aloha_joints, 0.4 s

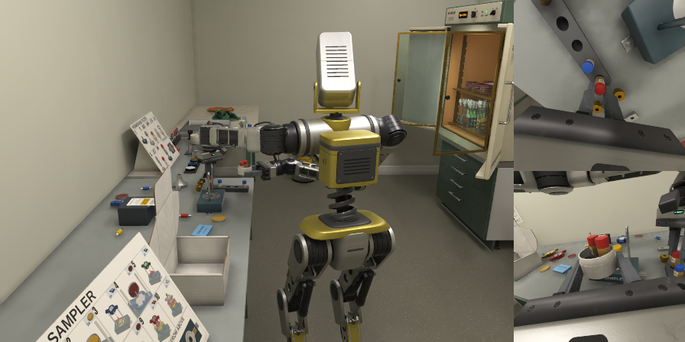R joints 35 -1 -57 78 -72 39 -77, 380 242 138, -8 100 0, 100 8 0, 57. L joints 84 38 -95 49 92 -81 35, 579 353 68, 0 0 -100, -40 92 0, 17. Torso joints 396. Base. Camera -1305 648 687, 92 -25 -30, -27 -96 -1
[1.470, 0.663, -1.654, 0.862, 1.602, -1.407, 0.611, 0.16, 0.614, -0.020, -0.992, 1.359, -1.257, 0.687, -1.335, 0.52, 0.396, 0.000, 0.000, 0.000]

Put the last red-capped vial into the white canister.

[1.651, 0.749, -1.677, 1.064, 1.646, -1.560, 0.468, 0.13, 0.614, -0.020, -0.991, 1.360, -1.257, 0.687, -1.335, 0.43, 0.395, 0.000, 0.000, 0.000]
